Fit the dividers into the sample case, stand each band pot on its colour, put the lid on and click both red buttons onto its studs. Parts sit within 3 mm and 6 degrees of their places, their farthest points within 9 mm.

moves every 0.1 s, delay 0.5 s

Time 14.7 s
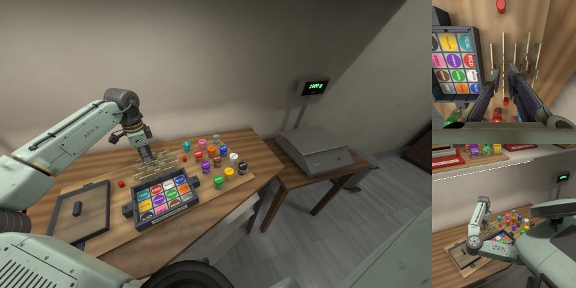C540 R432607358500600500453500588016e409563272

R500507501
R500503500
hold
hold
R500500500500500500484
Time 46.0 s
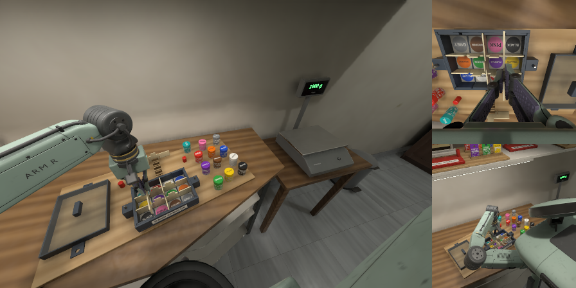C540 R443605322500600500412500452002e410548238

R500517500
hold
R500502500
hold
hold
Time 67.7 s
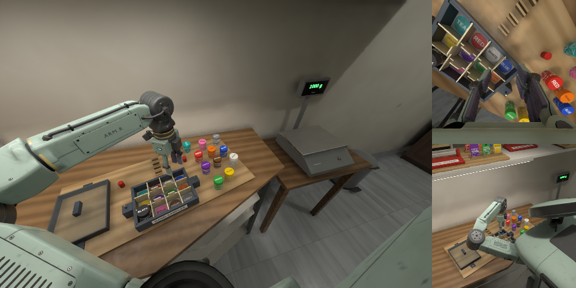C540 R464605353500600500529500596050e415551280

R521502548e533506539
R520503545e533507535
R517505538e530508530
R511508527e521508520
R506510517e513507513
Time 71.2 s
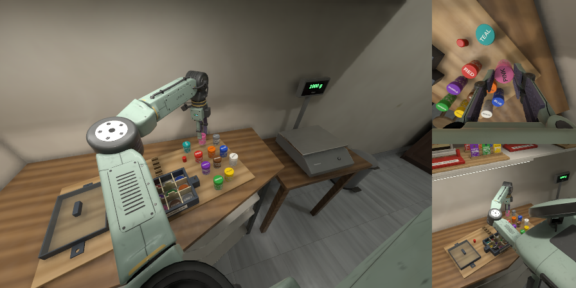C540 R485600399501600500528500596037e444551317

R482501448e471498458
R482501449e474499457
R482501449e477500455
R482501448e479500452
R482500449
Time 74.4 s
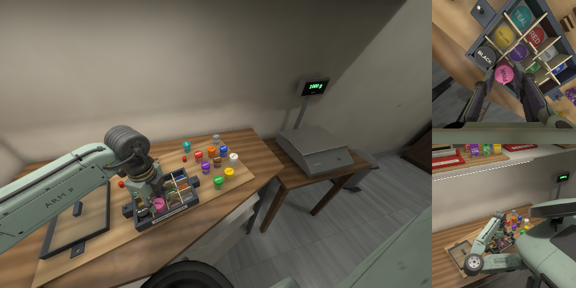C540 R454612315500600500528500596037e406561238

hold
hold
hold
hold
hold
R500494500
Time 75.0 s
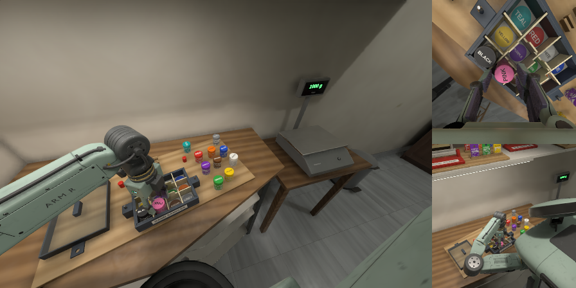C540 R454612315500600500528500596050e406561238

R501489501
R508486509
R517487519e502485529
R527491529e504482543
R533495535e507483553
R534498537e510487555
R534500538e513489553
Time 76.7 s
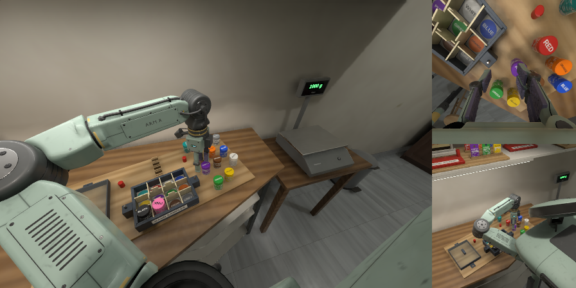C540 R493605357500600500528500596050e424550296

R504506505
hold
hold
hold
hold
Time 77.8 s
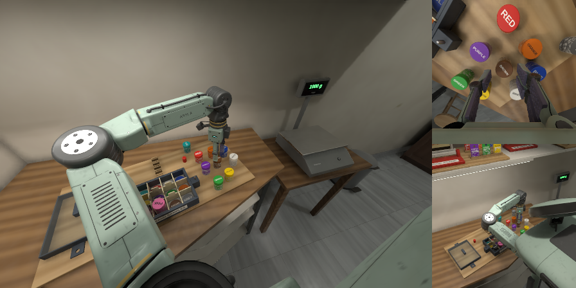C540 R504609369500600501528500596050e435554311

hold
R500500500500500500485
hold
hold
hold
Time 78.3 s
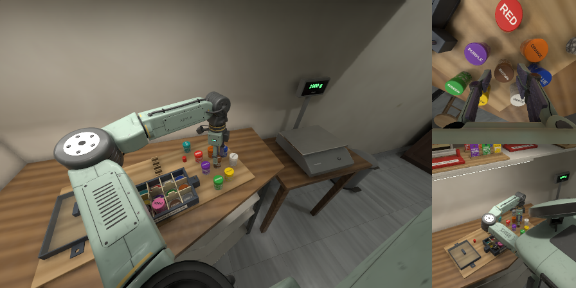C540 R504614369500600499528500596050e435556311

R500500500500500500496
hold
hold
R500490500
R500479500
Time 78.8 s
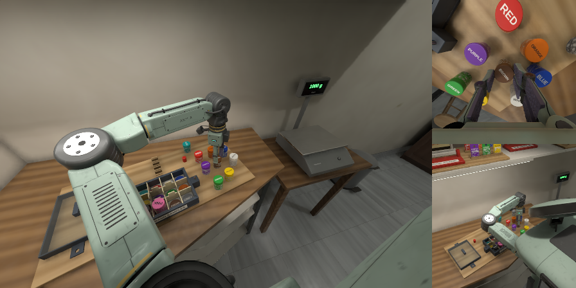C540 R504614369500600499528500596037e435556311

R500469500
R499463498e504480495
R492465490
R483472479
R475484470
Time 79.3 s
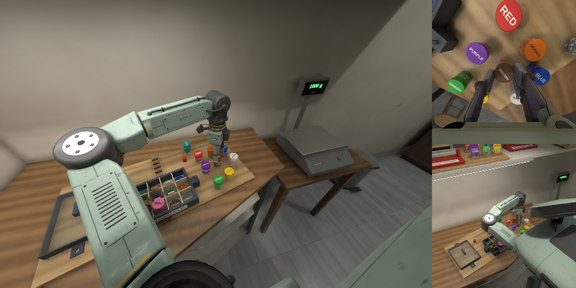C540 R504609369500600500528500596037e435554311

R470492463e472497464
R469498461e471500460
R468500459e472504458
R469501460e475507458
R469501461e477508456
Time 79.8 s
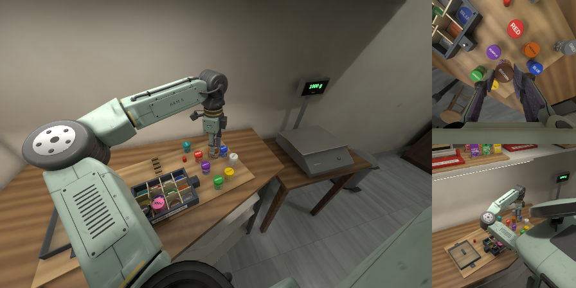C540 R497594361501600500528500596037e430547302

R468501460e479510454
R468501460e481512452
R470503463e485513454
R475506469e491505456
R483508478e497495464
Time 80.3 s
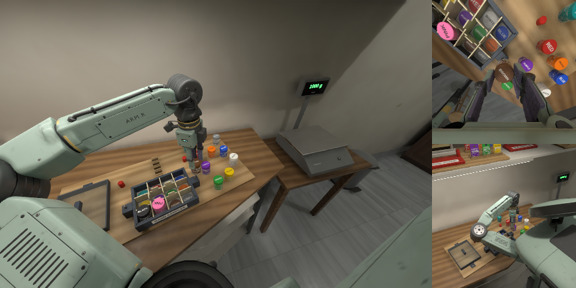C540 R480593339501600500528499596037e415549278

R490508487e499495477
R496506495
hold
hold
hold
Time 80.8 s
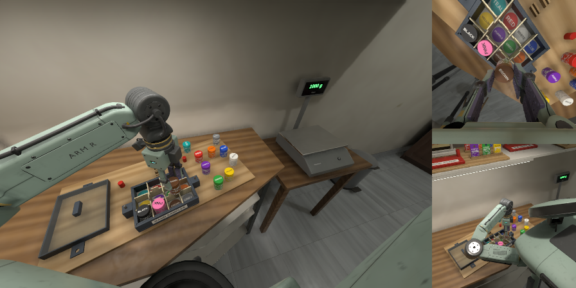C540 R466595322501600500528500596037e408553254

hold
R500511500
R500523500501500501500
R500529500e497512499
R500528500e497511498
R500522500e498509499
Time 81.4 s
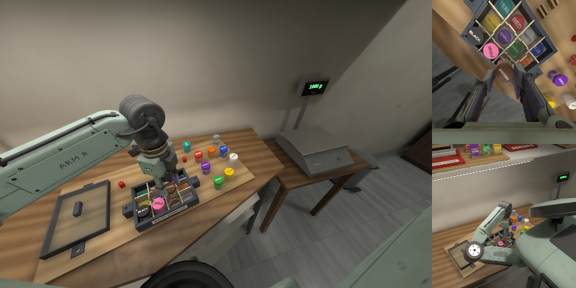C540 R465597320500600499528500596037e408553252

R500513500
R500505500
R500501500
hold
hold
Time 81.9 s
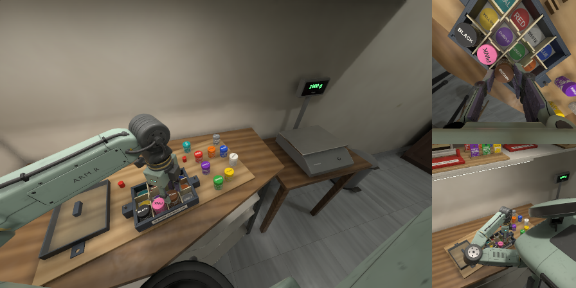C540 R465610320500600500528500596037e407558252

R500500500500500500513
hold
hold
hold
hold
hold
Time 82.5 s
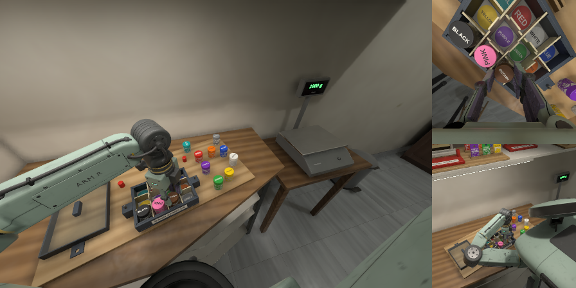C540 R465611320500600500528500596038e406559252

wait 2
R500494500
R501489502
R505486512
R510487525
R516491537e509487542
R519496545e513488549
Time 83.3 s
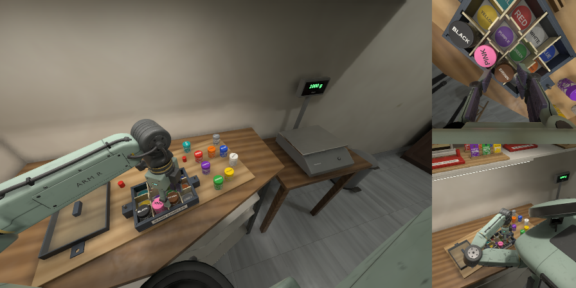C540 R465611320500600500528500596050e406559252

R520498547e515493550
R520499548e518495549
R520500549e520496546
R520501549e522499544
R520501548e524500542
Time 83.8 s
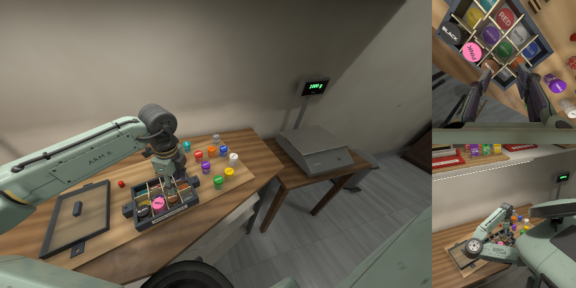C540 R470605333500600500528500596050e411553269

R520500548e526502540
R520500549e529502539
R521501549e532503538
R520500549e534504536
R520500550e537505535
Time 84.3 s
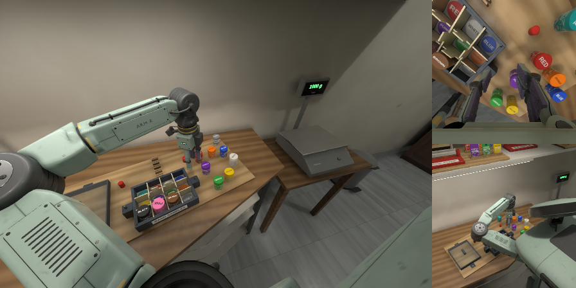C540 R481605359500600499528501596050e423552295

R520501550e541505534
R520501549e544506531
R519503546e545508528
R516506539e541509523
R510508527
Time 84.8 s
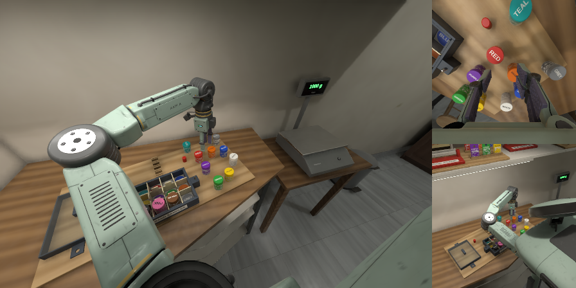C540 R492605386500600499528501596050e441554316

R506509516
R502507508
hold
hold
hold
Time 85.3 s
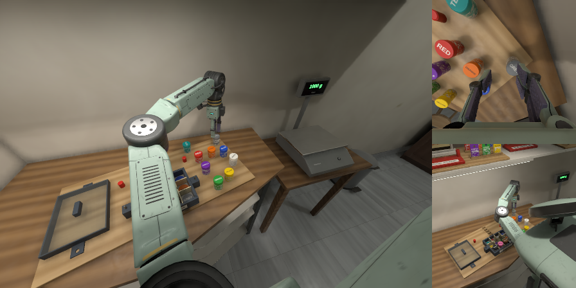C540 R503606409500600499528501596050e464558330

hold
R499506499
R499512499500501499500
R499514499
R499511500500500500500
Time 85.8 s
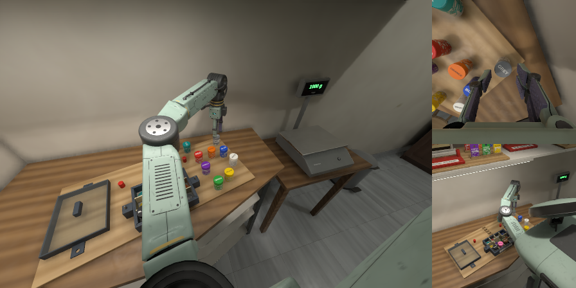C540 R504609412500600500528500596050e466559331

R500506500
hold
hold
R499500500500500500485
hold
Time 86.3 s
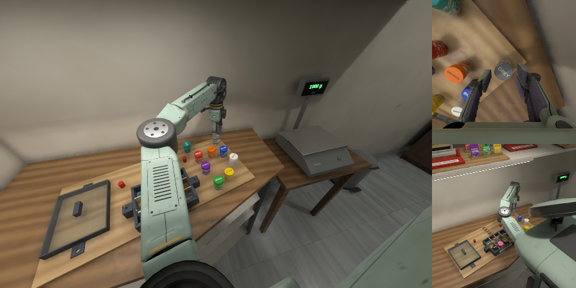C540 R503613411500600500529500596050e463562330

hold
hold
R501500500500500500496
hold
hold
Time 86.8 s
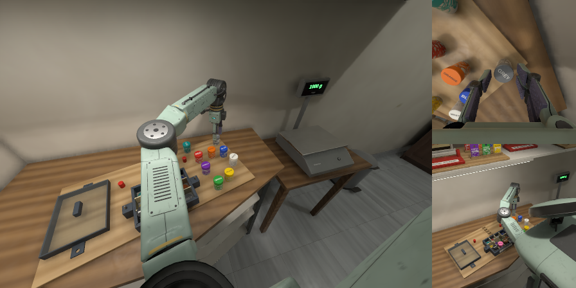C540 R503614411500600500529500596046e463562331

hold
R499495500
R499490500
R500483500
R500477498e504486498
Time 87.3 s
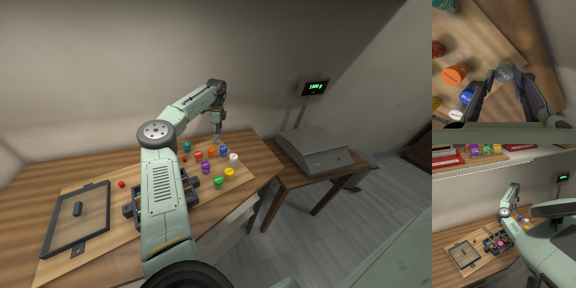C540 R503614411500600500529500596037e464562331

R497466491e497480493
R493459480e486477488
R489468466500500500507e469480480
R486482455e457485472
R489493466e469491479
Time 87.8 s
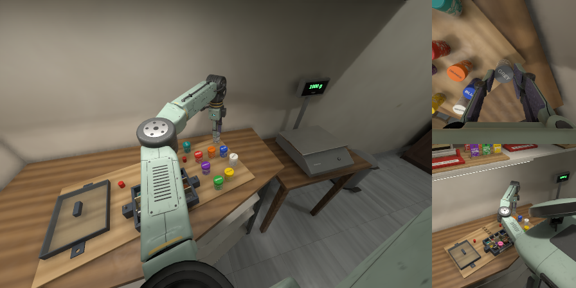C540 R503607411500600500529500596038e465558330

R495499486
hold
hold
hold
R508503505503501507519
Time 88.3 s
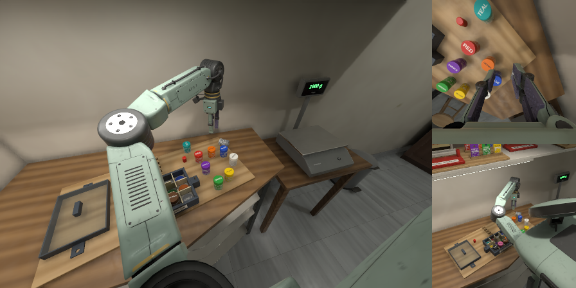C540 R498593395500600502529498596034e449549320

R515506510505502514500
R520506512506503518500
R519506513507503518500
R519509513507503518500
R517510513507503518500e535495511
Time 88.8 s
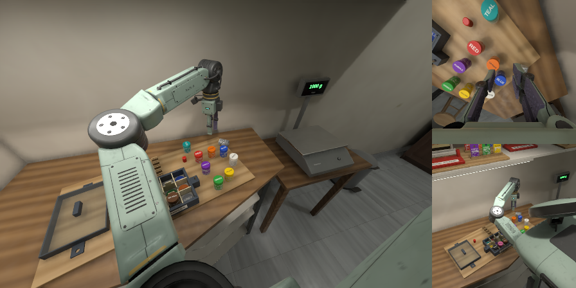C540 R499594395496600502529499596035e451548320

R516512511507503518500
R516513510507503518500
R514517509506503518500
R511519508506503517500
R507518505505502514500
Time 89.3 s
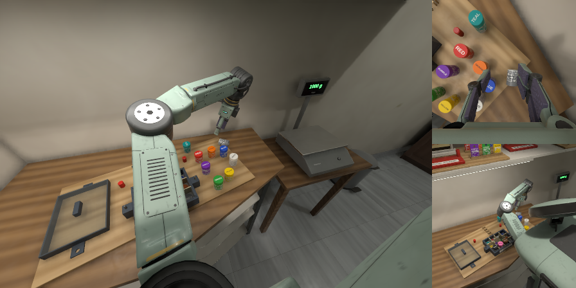C540 R509599402461591516535498594054e469545327

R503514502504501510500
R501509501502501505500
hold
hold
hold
